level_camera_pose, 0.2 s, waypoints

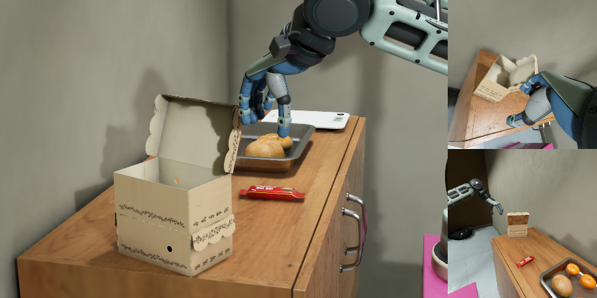R 55 235 976, -3 100 8, -63 -8 77, 56, tips 13 5 105, 17 73 105, 3 74 105, -10 74 103, -23 75 92. Camera 462, 0 27 96, 100 1 0
R514559494497600508437492577056t500500500i500500500m500500500r500500500l500500500

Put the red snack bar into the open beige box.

R519560503499600507449493586056r500499500
